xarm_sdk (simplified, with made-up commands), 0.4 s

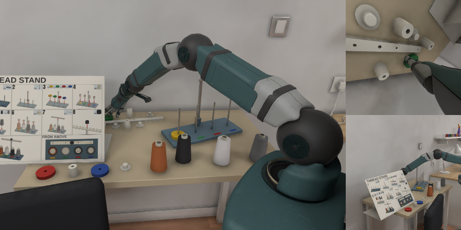R 853 -206 856, 63 -71 -32, 45 67 -60, 29, tips 56 104 74, 27 143 97, 4 153 102. Base. Camera 22 497 1309, 54 -72 -44, -79 -61 3
arm.set_servo_cartesian([853.5, -205.9, 855.9, -118.2, 47.5, -159.9])
arm.set_gripper_position(258)
arm.move_thumb(55.7, 104.0, 74.3)
arm.move_index(27.1, 143.1, 97.1)
arm.move_middle(4.0, 153.3, 102.3)
base.move(0.0, 0.0, 0.0)

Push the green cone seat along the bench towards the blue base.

arm.set_servo_cartesian([833.6, -229.2, 854.7, -117.5, 46.8, -160.7])
arm.set_gripper_position(259)
arm.move_thumb(55.6, 104.1, 74.2)
arm.move_index(31.9, 142.4, 97.7)
arm.move_middle(3.9, 153.3, 102.3)
base.move(-0.1, 0.0, 0.0)
